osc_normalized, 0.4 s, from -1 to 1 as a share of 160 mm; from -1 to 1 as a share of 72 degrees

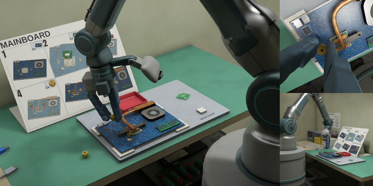R 421 282 79, -6 -15 -99, -41 -90 17, 16. Camera -555 439 710, 85 -20 -49, -26 -96 -5

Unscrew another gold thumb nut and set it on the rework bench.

[-0.034, 0.437, -0.004, 0.002, 0.003, -0.627, 0.99]
